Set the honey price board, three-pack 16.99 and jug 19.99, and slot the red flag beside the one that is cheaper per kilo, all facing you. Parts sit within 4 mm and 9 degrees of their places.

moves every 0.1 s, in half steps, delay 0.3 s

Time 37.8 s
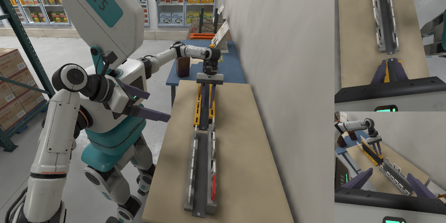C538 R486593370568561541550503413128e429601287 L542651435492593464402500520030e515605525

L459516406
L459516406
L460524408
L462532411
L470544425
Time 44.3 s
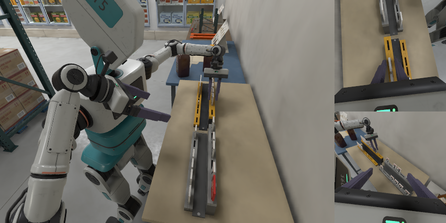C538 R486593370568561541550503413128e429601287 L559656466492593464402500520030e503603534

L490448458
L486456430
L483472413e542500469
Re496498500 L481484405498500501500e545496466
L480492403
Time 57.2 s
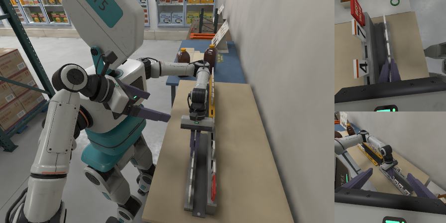C538 R486593370568561541550503413128e429601287 L520666378492592462402500520006e540612477

L515450581
L521466594e471480592
L521478598
L520484601
L520486601
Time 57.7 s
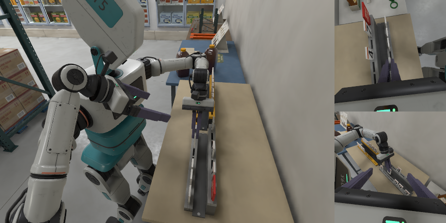C538 R486593370568561541550503413128e429601287 L524651396492592461402500520006e536605495

L520486601
L520488601
L520488601
L522486600
L522486600
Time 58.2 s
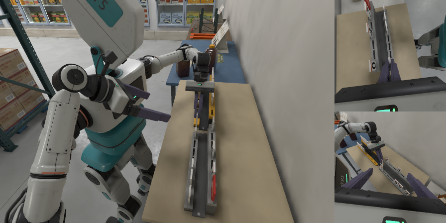C538 R486593370568561541550503413128e428601287 L530647424492592461402500520006e519604521

L520486601
L520486601
L520486601e440498532
L522488600e447504525
L522488600
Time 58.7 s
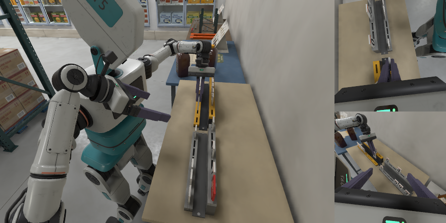C538 R486593370568561541550503413128e428601287 L536643452492592461402500520006e498602537

L520488601
L519490599
L521504598
L522522596
L516548578
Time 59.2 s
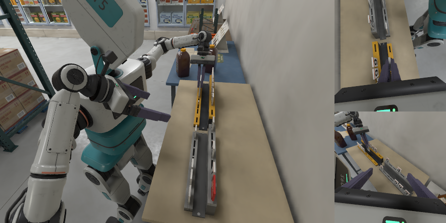C538 R486593370568561541550503413128e429601287 L541639480492592461402500520006e485602542

L511576556e478504506
L507588533
L504586511
L502570503
L500548500
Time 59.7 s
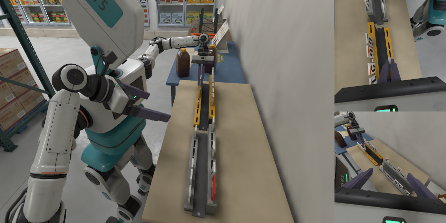C538 R486593370568561541550503413128e429601287 L545655499492592461402500520006e478602543

L500526500
hold
hold
hold
hold
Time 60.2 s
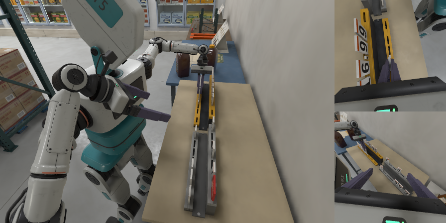C538 R486593370568561541550503413128e429601287 L545666500492592462402500520006e478601543

L500500500
L500504500
L500508500
L500510500
L500512500
L500512500
L500510500
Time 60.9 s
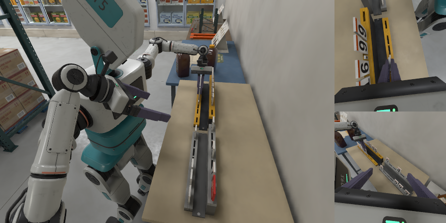C538 R486593370568561541550503413128e429601287 L545668500492592462402500520006e478601543

L499510498
L499510498
L499512498
L500510500
hold
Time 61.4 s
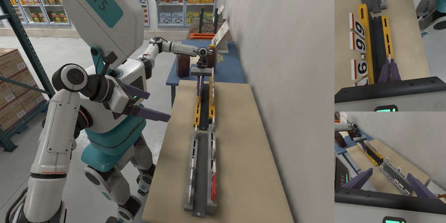C538 R486593370568561541550503413128e429601287 L545671500492592462402500520006e478601543

hold
L499500498500500500524
hold
hold
hold
hold
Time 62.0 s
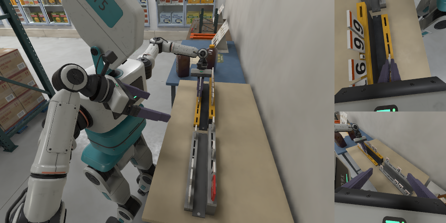C538 R486593370568561541550503413128e429601287 L545672500492592462402500520006e478601543

hold
hold
L501482497
L499456494e498506501
L494446469
L488452433
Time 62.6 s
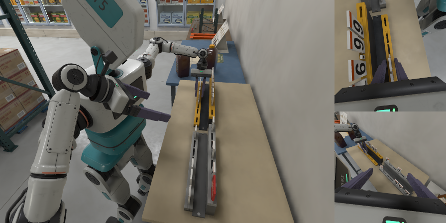C538 R486593370568561541550503413128e429601287 L545672499492592462402500520030e478601543

L481468410
L478482400
L478492395
L480498394
L479498393
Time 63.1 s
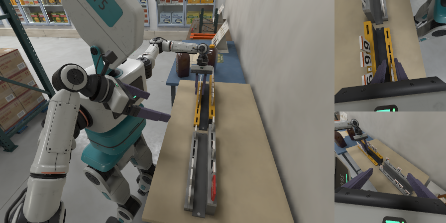C538 R486593370568561541550503413128e428601287 L541660481492592462402500520030e481601543

L479498393
L480500394497500499500
L480500394
L478498395
L478498395
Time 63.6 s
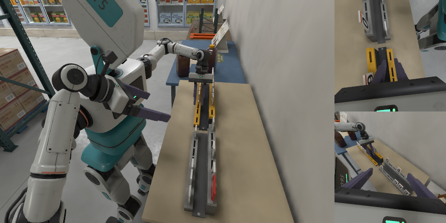C538 R486593370568561541550503413128e429601287 L535659451492592462402500520030e497602537

L480498394
L480498394
L480498394
L480500394496498500500e567494414
L478500395e558486412
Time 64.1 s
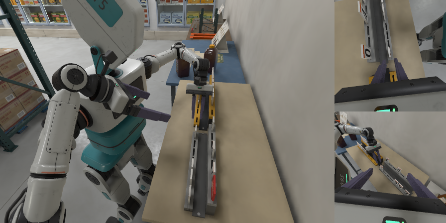C538 R486593370568561541550503413128e429600287 L530659424492592462402500520030e520606520

L478498395
L480498394
L480498394
L478504395
L479512397
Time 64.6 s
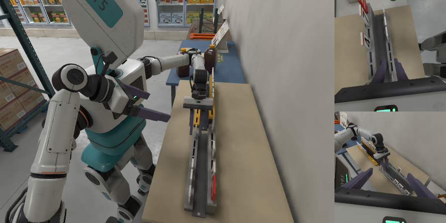C538 R486593370568561541550503413128e429601287 L523659392492592461402500520030e537606492

L485532412
L489552435e500520436
L493556463e499520470
L499546487
L503528501
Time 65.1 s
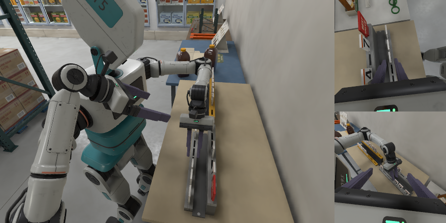C538 R486593370568561541550503413128e429600287 L518664368492592461402500520030e541609466

L502510503
L501502502
hold
L500500500500500500470
hold
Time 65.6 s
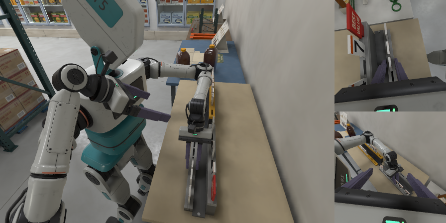C538 R486593370568561541550503413128e429601287 L518672365492591460402500520030e540611465

hold
hold
hold
hold
hold
L500492500
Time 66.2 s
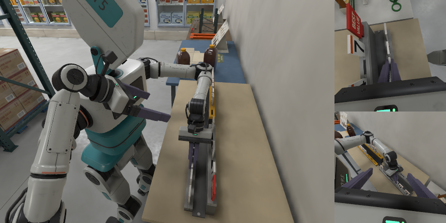C538 R486593370568561541550503413128e429601287 L517672365492591460402500520006e540611465

L500482500
L500470500
L500460500
L503446510
L506430522
L509434548
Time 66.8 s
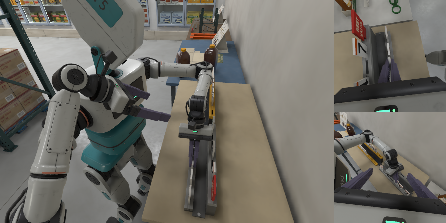C538 R486593370568561541550503413128e429601287 L518666365492591460402500519006e541609465

L514446575
L519466590
L518484598
L520496601
L520500601
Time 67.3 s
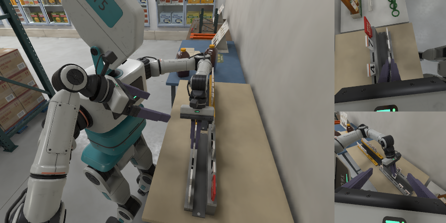C538 R486593370568561541550503413128e429601287 L521651380493591460402501519006e540602480

L521502603e454500602
L521502603e446498599
L520502601e438502594
L520502601e432502587
L520502601e427500578
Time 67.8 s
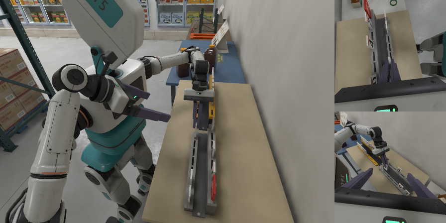C538 R486593370568561541550503413128e429601287 L527650409493591460402501519006e528603510

L520500601
L520500601
L521502603
L522502600
L522500600
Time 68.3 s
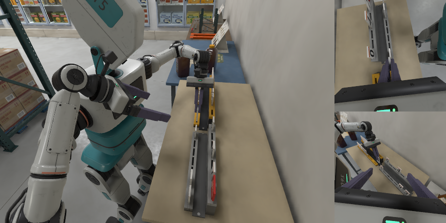C538 R486593370568561541550503413128e429601287 L532650437492591460402500520006e507603531

L520502601
L520504601
L521512598e454504517
L520524597
L515544576
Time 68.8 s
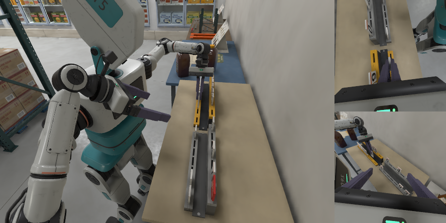C538 R486593370568561541550503413128e429601287 L538650466492591460402500520006e487602541

L509564548
L507562524
L504546507
L500526500
hold
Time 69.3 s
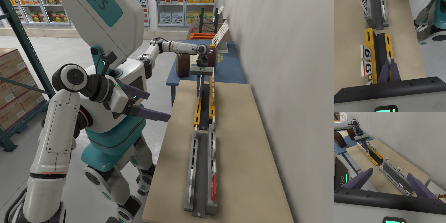C538 R486593370568561541550503413128e428601287 L542663483492591460402500520006e480602543

L500500500
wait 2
L500502500
L500506500
L500510500
L500510500
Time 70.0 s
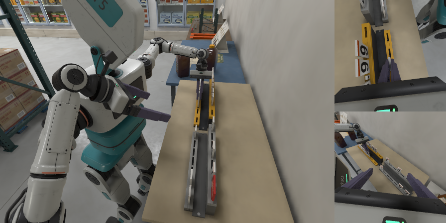C538 R486593370568561541550503413128e429601287 L542667483492591460402500520006e479601543

L500510500
L500512500
L500512500
L500510500
L500510500
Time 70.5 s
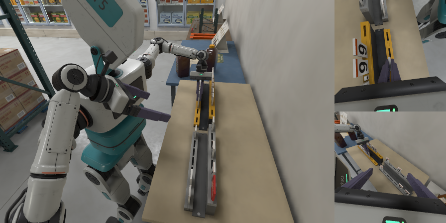C538 R486593370568561541550503413128e429601287 L542669483492591460402500520006e480601543

L500510500
L502508499
hold
L500500500
hold
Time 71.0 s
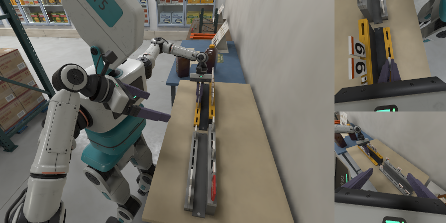C538 R486593370568561541550503413128e429601287 L542672483492591460402500520006e480601543

L500500500500500500524
hold
hold
hold
hold
L499482498
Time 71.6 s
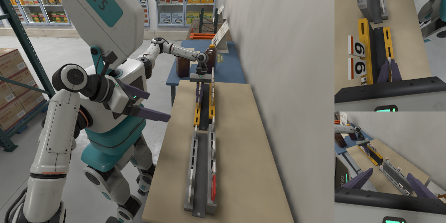C538 R486593370568561541550503413128e429601287 L542672483492591460402500520030e480601543

L499458494
L494448469
L486450434e519508496
L482466411e536510491
L481482401e546508488
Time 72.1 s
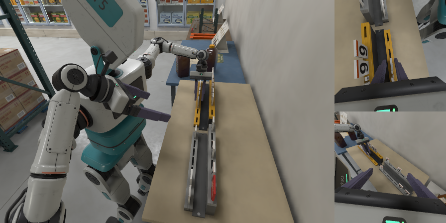C538 R486593370568561541550503413128e429601287 L541665480492591460402500520030e480601543

L479492397
L479496397
L479498397
L479500397
L480500394
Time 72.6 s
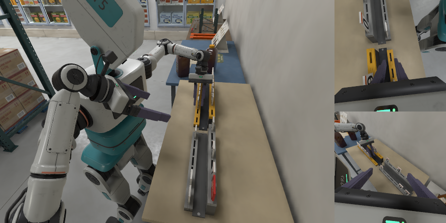C538 R486593370568561541550503413128e429601287 L535660450492592461402500520030e494603538

L478498395
L479498397496500500500
L479498397
L479498397e574502415
L481498396e569496406
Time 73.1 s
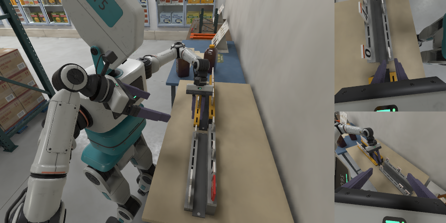C538 R486593370568561541550503413128e429601287 L530659424492591460402500520030e517605524

L481500396
L479500397
L479498397
L479498397
L479498397
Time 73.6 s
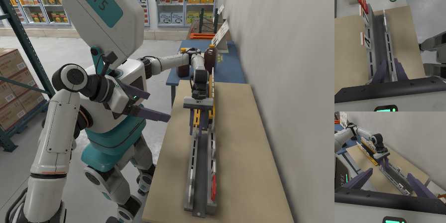C538 R486593370568561541550503413128e429601287 L524659395492591460402500520030e535606497

L479500397e516492397
L479506397
L482512398497500499500
L484530415
L489552440
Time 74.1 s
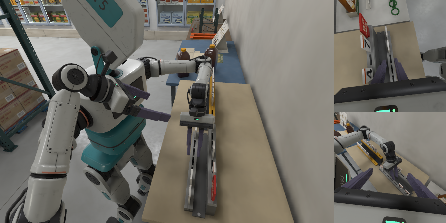C538 R486593370568561541550503413128e429601287 L517660363492591460402500520030e541605466

L495556466
L500546488
L502528499
hold
hold
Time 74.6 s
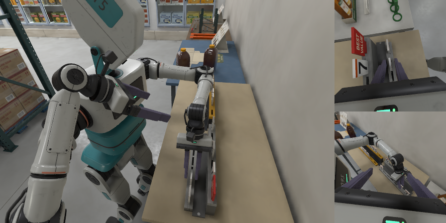C538 R486593370568561541550503413128e429601287 L515671351492591459402500520030e539611452

L501500502500500500470
hold
hold
hold
hold
hold
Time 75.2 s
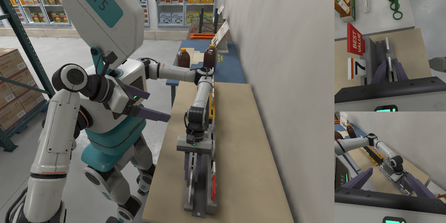C538 R486593370568561541550503413128e429601287 L515672351492591459402500520018e539611452

hold
L500492500
L500480500
L500470500
L501462502
L502448515
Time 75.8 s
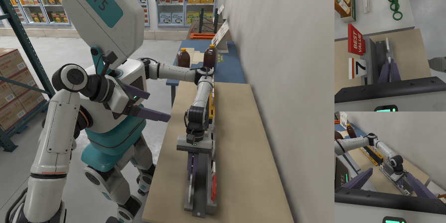C538 R486593370568561541550503413128e429601287 L515670351492591459402500520006e539610452

L505436534
L512442558
L516458582
L519472595
L520484601e495494606
